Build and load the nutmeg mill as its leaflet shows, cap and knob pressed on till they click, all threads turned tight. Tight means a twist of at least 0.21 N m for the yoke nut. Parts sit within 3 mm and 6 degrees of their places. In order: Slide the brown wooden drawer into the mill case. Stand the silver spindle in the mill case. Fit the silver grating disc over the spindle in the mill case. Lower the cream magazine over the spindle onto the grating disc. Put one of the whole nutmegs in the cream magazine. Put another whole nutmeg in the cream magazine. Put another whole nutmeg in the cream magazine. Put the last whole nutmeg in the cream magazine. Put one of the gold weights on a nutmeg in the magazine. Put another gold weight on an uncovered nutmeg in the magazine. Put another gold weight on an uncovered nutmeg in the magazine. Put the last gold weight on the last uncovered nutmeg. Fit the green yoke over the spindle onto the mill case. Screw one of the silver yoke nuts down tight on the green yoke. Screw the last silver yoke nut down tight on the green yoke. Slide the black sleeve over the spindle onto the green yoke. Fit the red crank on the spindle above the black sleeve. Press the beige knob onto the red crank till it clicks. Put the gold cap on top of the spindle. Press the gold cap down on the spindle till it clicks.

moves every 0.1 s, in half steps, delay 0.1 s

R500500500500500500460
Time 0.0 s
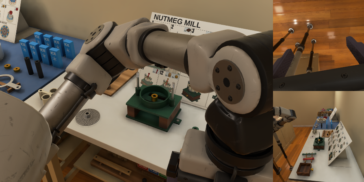C537 R526586300501600500595500468110e485561374

R506506510500494500460
R517516526500486500460
R531530546500472500500
R542540563500456500460
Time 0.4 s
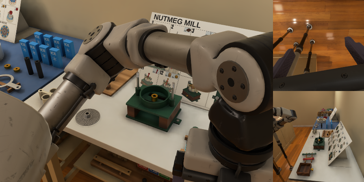C537 R529589305500600500598500479090e483563377

R547544571500442500460
R548544573499434497460
R547544571501432498463
R546542568501430498500
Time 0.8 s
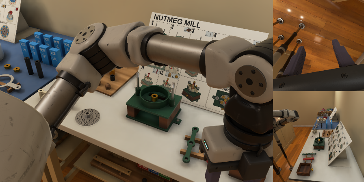C537 R540599321501600500597499526042e477565382

R544540564501430498500
R540538562501430498500
R538536559501432498500
R539536557501432498500
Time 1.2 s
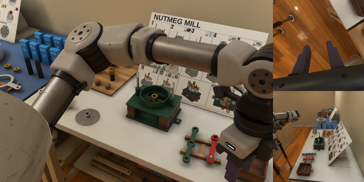C537 R549607335501600501570498571033e474565384

R539536557498430499500
R537534556498430499500
R537534556501430498500
R537536556503430499500
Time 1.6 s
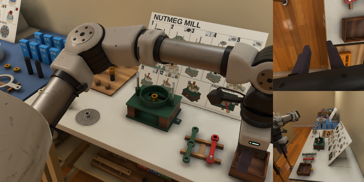C537 R557615347502600501524499597033e474566384

R539536557500432500500
R541538558500432500500
R540538560501430498500
R541540561501430498500
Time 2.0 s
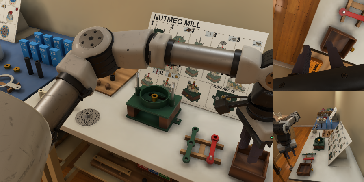C537 R566623360501600501472499596033e478569383

R543542566501430498500
R547544571500430500500
R551546573500434500500
R551548573503440499500
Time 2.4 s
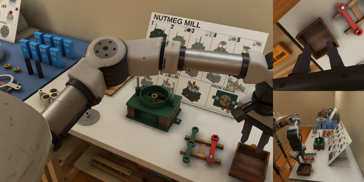C537 R576632376500600501428500569033e485575380

R544542564503452499500
R533532551501468498500
R520520530501482498500
R507506511
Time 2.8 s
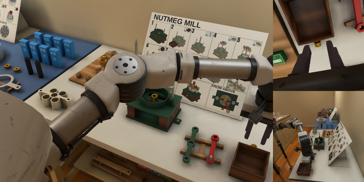C537 R583639387501600502412500547033e493581377

hold
R500500500
hold
R500500500
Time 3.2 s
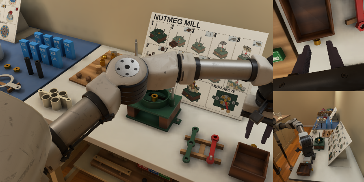C537 R584639387501600502412500547033e493581377

R502502501
R508512507498500499500
R513526510
R512542507498500499500
R505552503
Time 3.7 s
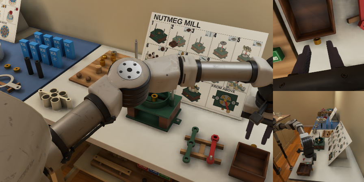C537 R586643388501600501412501547033e495585376

R501544503
R500530500
R500514500
hold
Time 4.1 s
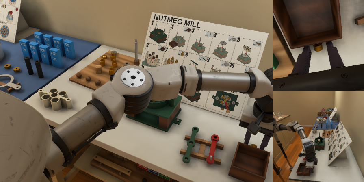C537 R586652389502600501412501547033e495589376

hold
R500500500500500500467
hold
hold
hold
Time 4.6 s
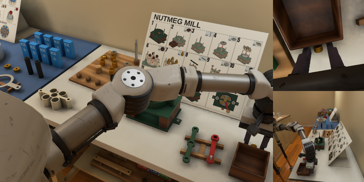C537 R586652389502600501412501547022e495589376

hold
hold
hold
R498486499
R497466498500502500500
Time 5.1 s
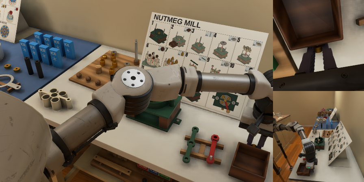C537 R586651389502600501412501547017e495588376

R477448492500516500500
R452438484500534500500
R435444481499550502500
R429462480499562502500
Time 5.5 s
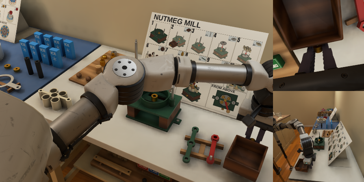C537 R579640386502600502421501561017e485579382

R429478483499570502500
R434482487499572502500
R439484490499570502500
R440484491499570502500
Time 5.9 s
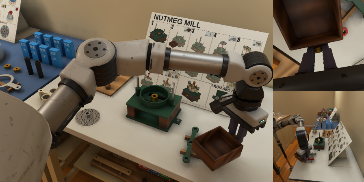C537 R564635383502600502462499592017e471575389

R443486495499570502500
R445486496499570502500
R445486499499570502500
R446486501499570502500
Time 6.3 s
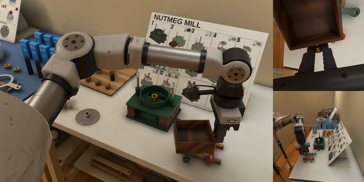C537 R552633382501600501514498599017e459575393

R448486502499570502500
R450488503499568502500
R448486507500568500500
R447486509500570500500
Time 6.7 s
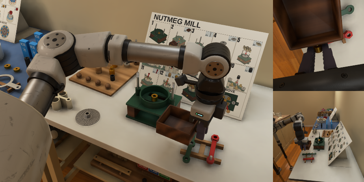C537 R540630383501600501562499579017e448576396

R446486510501570503500
R447486511501570503500
R446486513500570500500
R444486517500570500500
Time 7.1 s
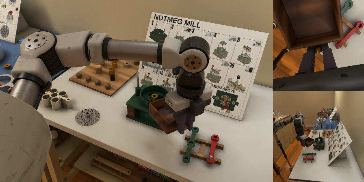C537 R528627385501600501593499537017e437578398

R441484522501570503500
R439484525501570503500
R433486528500568500500
R427488534500566500500e425496489
